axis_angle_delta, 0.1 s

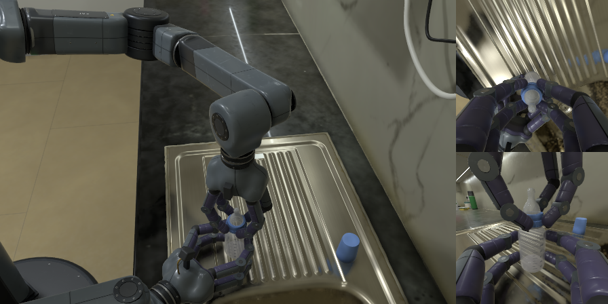R 628 364 39, 9 99 -9, 100 -9 0, 42, tips 22 -30 175, 22 31 175, -22 31 175, -22 -31 175. L 629 368 99, 0 0 -100, 96 28 0, 15, tips 23 17 175, 22 -18 175, -22 -16 175, -22 16 175. Camera 945 -70 785, -45 58 -68, 79 61 0

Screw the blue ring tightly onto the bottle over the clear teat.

right position: 0.0 -0.1 -0.2; rotation: 0.47 0.54 0.70 0.2; gripper: 2.7; thumb: 0.0 3.1 -1.2; index: 0.0 -4.4 -2.0; middle: 0.0 -4.4 -2.0; ring: 0.0 4.4 -2.0
left position: 0.1 -0.1 -0.1; rotation: 0.00 0.00 -1.00 25.0; gripper: 0.0; thumb: -0.1 -1.5 -0.6; index: 0.0 2.4 -1.0; middle: 0.0 2.3 -1.0; ring: 0.0 -2.1 -0.9
